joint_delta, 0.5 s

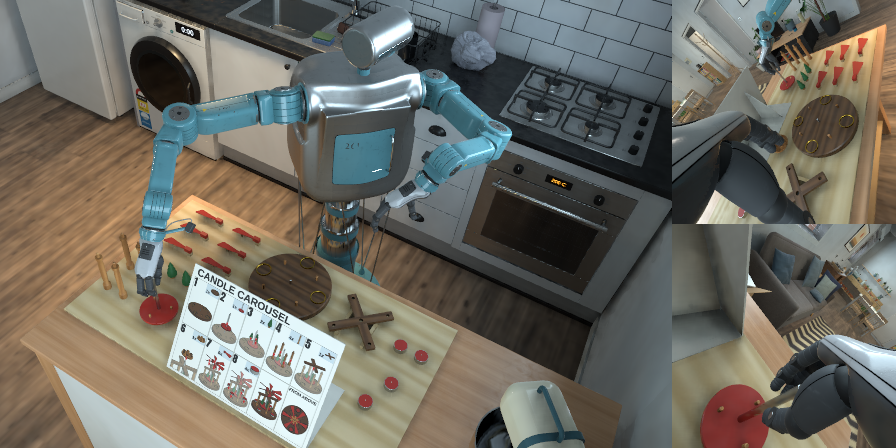R joints 114 92 -122 77 -104 44 -154, 417 -686 1030, 0 -1 -100, 84 -54 0, 19, tips 15 30 125, 24 64 126, 7 64 125. L joints 95 14 -74 78 102 -72 -23, 478 -48 1181, 0 0 -100, -5 100 0, 96, tips 15 12 123, 21 -106 124, 4 -106 125. Torso joints 388. Base. Camera 1460 -623 2264, -66 27 -70, 31 95 8

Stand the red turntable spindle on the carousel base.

R496499498499500494502489t500505500i500494500m500495500 B500500500
